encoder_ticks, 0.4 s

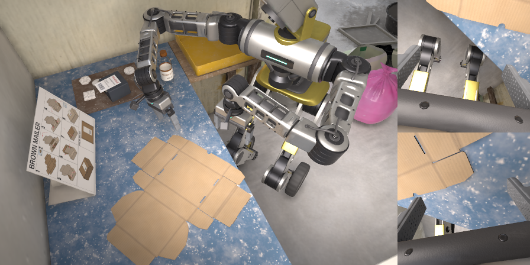R joints 86 73 -92 111 103 -74 46, 391 -271 82, -1 33 -94, -18 -93 -32, 110. L joints 89 13 -81 107 -88 99 -85, 341 -15 149, 0 0 -100, 0 -100 0, 110. Torso joints 255. Base. Camera 887 305 975, -46 -40 -79, -60 80 -5
3026,2882,1007,3315,3218,1206,2570,110,3066,2195,1132,3271,1051,3175,1079,110,255,0,0,2048

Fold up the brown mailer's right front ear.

3184,2814,829,3307,3206,1211,2555,110,3068,2195,1133,3270,1053,3177,1078,110,253,0,0,2048
